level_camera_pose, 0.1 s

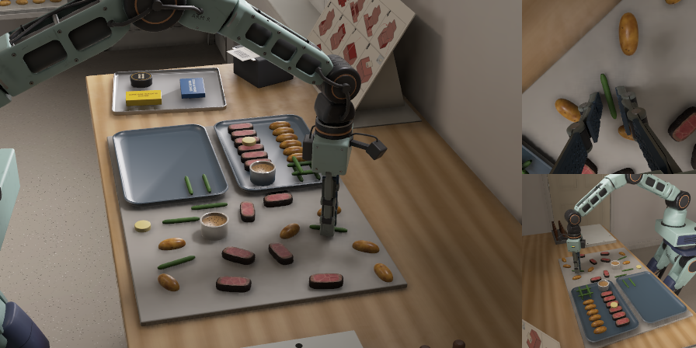R 128 863 1342, 0 100 0, -19 0 -98, 24. Base. Camera 894, 0 50 87, 100 0 0
R532716585500600500481500402024 B500500500

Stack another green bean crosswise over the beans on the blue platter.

R532716585500600500481500402009
